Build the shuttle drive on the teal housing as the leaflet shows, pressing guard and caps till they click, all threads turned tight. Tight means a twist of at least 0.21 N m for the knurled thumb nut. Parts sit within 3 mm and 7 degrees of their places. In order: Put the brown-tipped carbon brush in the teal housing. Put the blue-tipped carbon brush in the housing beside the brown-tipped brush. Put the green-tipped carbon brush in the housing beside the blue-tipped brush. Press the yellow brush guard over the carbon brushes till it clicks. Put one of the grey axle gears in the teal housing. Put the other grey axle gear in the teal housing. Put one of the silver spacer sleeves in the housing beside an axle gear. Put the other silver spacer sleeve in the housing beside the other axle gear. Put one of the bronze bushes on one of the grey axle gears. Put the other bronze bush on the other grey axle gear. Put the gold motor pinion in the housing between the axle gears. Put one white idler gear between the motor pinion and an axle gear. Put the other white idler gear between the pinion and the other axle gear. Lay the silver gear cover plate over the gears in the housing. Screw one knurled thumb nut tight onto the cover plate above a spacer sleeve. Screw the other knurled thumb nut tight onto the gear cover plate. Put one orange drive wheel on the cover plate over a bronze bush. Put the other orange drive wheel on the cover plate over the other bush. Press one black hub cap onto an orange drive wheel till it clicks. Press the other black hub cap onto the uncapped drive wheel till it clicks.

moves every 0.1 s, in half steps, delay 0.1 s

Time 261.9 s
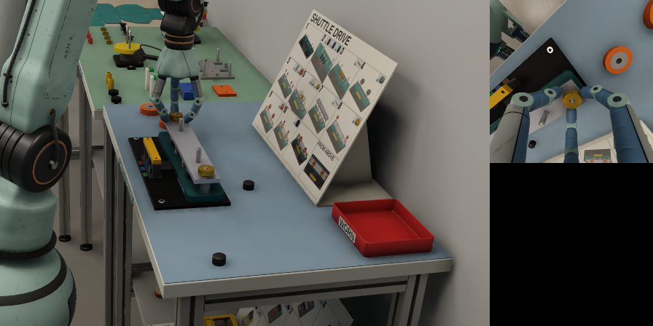C524 R472643632500600500577500564034t500475647i522513647m478513647e437543562

Rt500505500i495497500m504497500
hold
Rt500505500i495497500m504497500
Rt500506500i499500499m505498500
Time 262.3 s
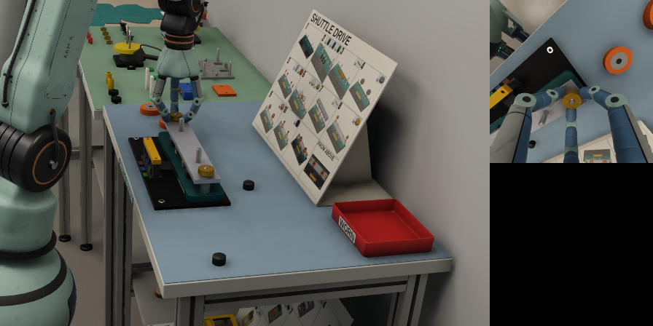C524 R472643632500600500577500564027t500479647i519511648m481511647e437543562

Rt500512495i484491492m515492493
Rt500522487i471483480m528484481
Rt500522487i470482480m528484480
Rt500523486i470481478m529484479
Rt500526485i468480476m532483476
Rt500528482i465478471m535481472
Rt500529481i464477469m537481470
R501498498500500500500
R501498498500508500500i464477470
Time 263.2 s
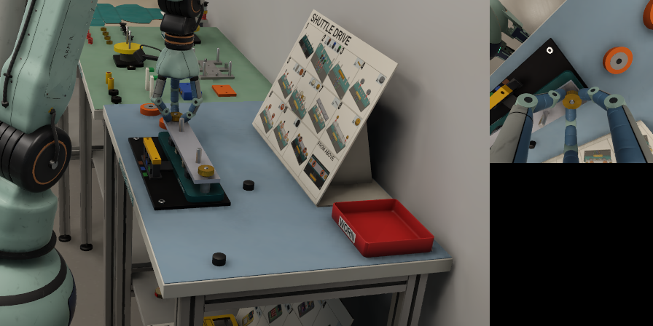C524 R472643632500600500577500564022t500482646i517511646m483509646e437543562

R500498500500516500500
R500498500500520500500
R500498500500520500500
R500498500500520500500t500524486i468482476m530482477
